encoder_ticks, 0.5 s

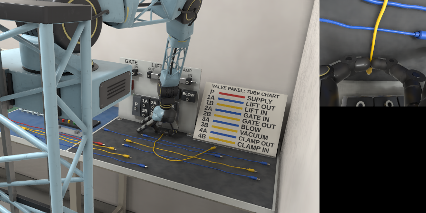R joints 14 81 21 78 -53 14 -58, 857 30 857, 26 12 -96, -11 99 9, 0, tips 0 -16 158, 30 121 161, 0 6 161, -30 125 157. Torso joints 828. Camera -487 -442 1528, 88 33 -34, 37 -93 6
2209,2969,2288,2931,1448,2204,1384,0,0,-16,158,30,121,161,0,6,161,-30,125,157,828

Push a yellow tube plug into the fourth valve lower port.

2175,2871,2217,3073,1451,2121,1452,0,0,-10,156,30,117,163,0,0,156,-30,114,165,828
